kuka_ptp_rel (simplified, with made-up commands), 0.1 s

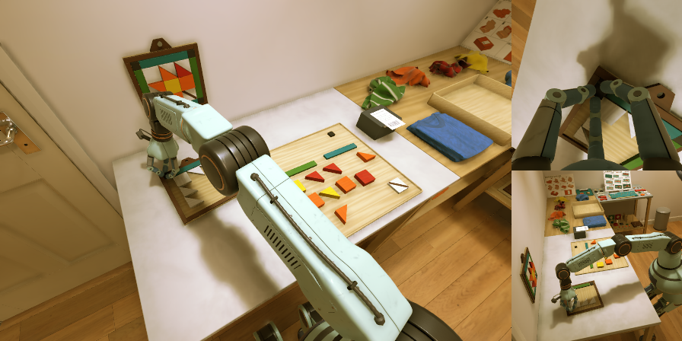R joints -15 61 36 12 72 92, 638 242 46, -4 25 -97, 16 -96 -25, 13, tips 0 -11 144, 15 6 146, -15 6 146. Torso joints 221. Base. Camera 45 177 664, 58 -27 -77, -43 -90 0

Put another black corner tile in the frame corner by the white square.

PTP_REL {A1 0.00, A2 0.07, A3 -0.01, A4 0.00, A5 -0.07, A6 -0.01}
GRIP(0.0)
